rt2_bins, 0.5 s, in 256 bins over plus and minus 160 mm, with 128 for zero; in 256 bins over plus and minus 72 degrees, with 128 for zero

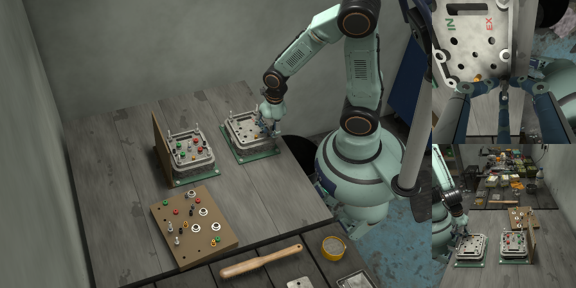R 192 -171 93, 0 1 -100, -86 50 0, 21, tips 0 -18 146, 16 9 146, -16 9 146. Base. Camera 791 885 1287, -24 -64 -73, -94 34 1

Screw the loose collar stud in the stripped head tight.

0 128 128 128 129 128 222 211 128 128 129 129 129 128 127 128 128 128 128 128
